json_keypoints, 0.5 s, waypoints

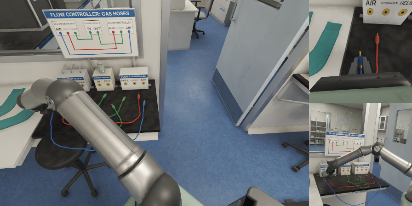R 807 14 43, 49 -32 -81, -57 -82 -2, 14. Base. Camera -16 88 675, 45 -54 -71, -77 -64 0
{"arm": {"points": [747.7, 51.7, 139.7, 816.6, 27.3, 43.1, 797.5, -0.3, 42.3]}, "base": [0.0, 0.0, 0.000]}

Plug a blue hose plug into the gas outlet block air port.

{"arm": {"points": [788.9, -51.9, 150.1, 874.8, -67.6, 67.2, 861.8, -80.2, 58.5]}, "base": [0.0, 0.1, 0.000]}
